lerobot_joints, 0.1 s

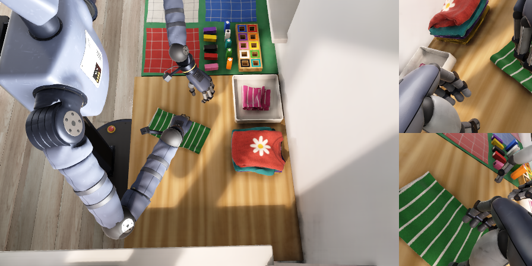R joints 23 41 -66 113 46 -49 -16, 338 -50 798, -1 0 -100, 26 97 0, 65, tips 14 7 125, 21 87 125, 4 87 125, -13 87 122, -28 89 109. L joints 72 42 -120 113 14 -39 79, 428 93 827, -2 -5 -100, -81 58 -1, 35, tips 15 -22 124, 21 -72 125, 4 -72 126, -13 -72 121, -28 -74 109. Torso joints 775. Base. Camera 403 -534 1985, 2 37 -93, 100 -3 1
{"right_j1.pos": 22.7, "right_j2.pos": 40.5, "right_j3.pos": -65.9, "right_j4.pos": 112.8, "right_j5.pos": 46.5, "right_j6.pos": -49.0, "right_j7.pos": -15.5, "right_grip.pos": 67, "right_thumb_x.pos": 14.5, "right_thumb_y.pos": 6.9, "right_thumb_z.pos": 124.6, "right_index_x.pos": 21.3, "right_index_y.pos": 86.6, "right_index_z.pos": 124.9, "right_middle_x.pos": 4.3, "right_middle_y.pos": 86.6, "right_middle_z.pos": 124.8, "right_ring_x.pos": -12.7, "right_ring_y.pos": 86.5, "right_ring_z.pos": 121.7, "right_little_x.pos": -27.7, "right_little_y.pos": 89.1, "right_little_z.pos": 108.9, "left_j1.pos": 72.2, "left_j2.pos": 42.1, "left_j3.pos": -119.9, "left_j4.pos": 113.1, "left_j5.pos": 14.0, "left_j6.pos": -38.8, "left_j7.pos": 78.8, "left_grip.pos": 37, "left_thumb_x.pos": 14.8, "left_thumb_y.pos": -21.6, "left_thumb_z.pos": 124.1, "left_index_x.pos": 20.7, "left_index_y.pos": -71.6, "left_index_z.pos": 125.1, "left_middle_x.pos": 4.0, "left_middle_y.pos": -72.1, "left_middle_z.pos": 125.5, "left_ring_x.pos": -12.6, "left_ring_y.pos": -72.1, "left_ring_z.pos": 121.4, "left_little_x.pos": -27.6, "left_little_y.pos": -74.1, "left_little_z.pos": 109.1, "t1.pos": 775.2, "forward.pos": 0.0, "left.pos": 0.0, "turn_left.pos": 0.0}

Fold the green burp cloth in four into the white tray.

{"right_j1.pos": 19.9, "right_j2.pos": 43.1, "right_j3.pos": -63.0, "right_j4.pos": 114.8, "right_j5.pos": 43.3, "right_j6.pos": -47.7, "right_j7.pos": -10.1, "right_grip.pos": 68, "right_thumb_x.pos": 14.5, "right_thumb_y.pos": 6.6, "right_thumb_z.pos": 124.6, "right_index_x.pos": 21.2, "right_index_y.pos": 86.7, "right_index_z.pos": 124.9, "right_middle_x.pos": 4.3, "right_middle_y.pos": 86.6, "right_middle_z.pos": 124.8, "right_ring_x.pos": -12.7, "right_ring_y.pos": 86.0, "right_ring_z.pos": 121.8, "right_little_x.pos": -27.7, "right_little_y.pos": 89.2, "right_little_z.pos": 108.8, "left_j1.pos": 72.1, "left_j2.pos": 41.5, "left_j3.pos": -119.7, "left_j4.pos": 112.8, "left_j5.pos": 14.2, "left_j6.pos": -39.0, "left_j7.pos": 78.8, "left_grip.pos": 37, "left_thumb_x.pos": 14.9, "left_thumb_y.pos": -21.3, "left_thumb_z.pos": 124.2, "left_index_x.pos": 20.7, "left_index_y.pos": -71.7, "left_index_z.pos": 125.1, "left_middle_x.pos": 4.1, "left_middle_y.pos": -72.1, "left_middle_z.pos": 125.5, "left_ring_x.pos": -12.5, "left_ring_y.pos": -72.2, "left_ring_z.pos": 121.4, "left_little_x.pos": -27.6, "left_little_y.pos": -74.1, "left_little_z.pos": 109.1, "t1.pos": 775.3, "forward.pos": 0.1, "left.pos": 0.0, "turn_left.pos": 0.0}
